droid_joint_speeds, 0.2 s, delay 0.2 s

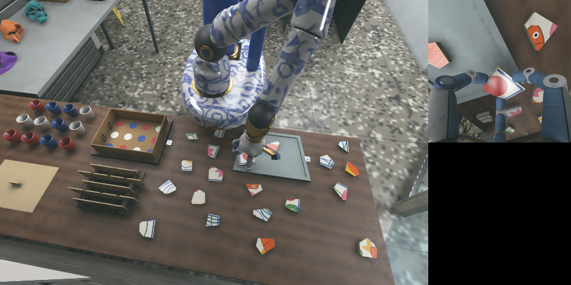R joints -81 45 -48 139 76 31 28, 301 174 49, 1 -2 -100, 50 -86 2, 48, tips 0 -30 137, 29 14 137, -28 18 137. Torso joints 588. Base. Camera 684 108 753, -52 -8 -85, -15 99 0

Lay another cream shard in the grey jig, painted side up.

[0.00, 0.00, 0.00, 0.00, 0.00, 0.00, 0.00, 0.77, 0.000, -0.005, 0.001, 0.000, 0.000, 0.000, 0.000, 0.000, 0.000, 0.000, 0.000, 0.000, 0.00]
